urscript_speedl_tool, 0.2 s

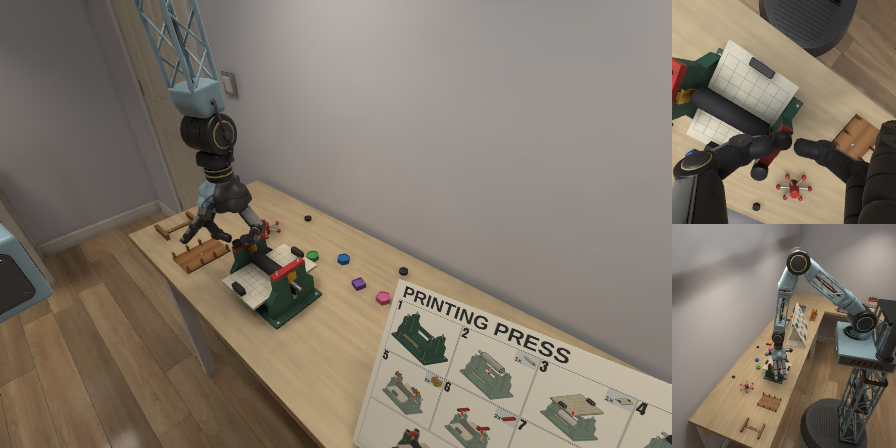R -266 497 668, 0 100 -1, -97 0 23, 24, tips 0 -25 158, 30 123 159, 0 22 160, -30 125 157. Base. Camera 640, -2 56 83, 100 3 0

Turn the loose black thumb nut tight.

speedl(in_tool([0.003, 0.001, 0.001, 0.01, 0.00, -2.18]), a=5)
rq_move(227)
set_thumb([0.000, 0.022, 0.000])
set_index([0.000, 0.000, 0.000])
set_middle([0.000, -0.021, 0.000])
set_ring([0.000, 0.000, 0.000])
set_base([0.000, 0.000, 0.00])
